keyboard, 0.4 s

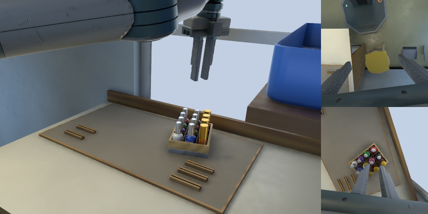R 121 201 779, -4 100 8, 87 0 50, 26. L -623 94 757, 0 100 0, -93 0 38, 128. Base. Camera 419, 1 36 93, 100 -3 0

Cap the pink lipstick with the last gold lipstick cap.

esc
